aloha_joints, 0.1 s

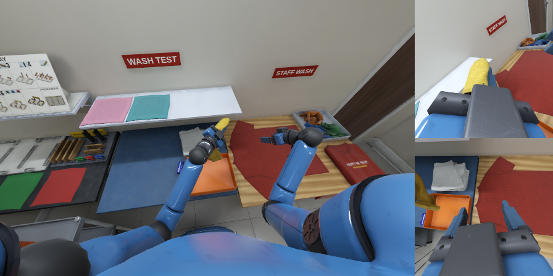R joints 34 13 122 30 -103 -35, 523 -387 1187, 63 17 -76, 27 -96 1, 79. L joints -35 8 111 8 -33 -45, 567 -141 1261, 78 -63 -6, -52 -59 -62, 8. Torso joints 842. Base. Head -6 52. Camera 105 -8 1761, 61 -7 -79, -11 -99 0
[-0.605, 0.136, 1.943, 0.135, -0.568, -0.789, 0.08, 0.602, 0.220, 2.127, 0.532, -1.805, -0.604, 0.84, 0.842, 0.000, 0.000, 0.000, -0.106, 0.906]

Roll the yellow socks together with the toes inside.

[-0.605, 0.135, 1.944, 0.133, -0.568, -1.109, 0.00, 0.585, 0.219, 2.090, 0.539, -1.799, -0.657, 0.84, 0.842, 0.000, 0.000, 0.000, -0.105, 0.908]
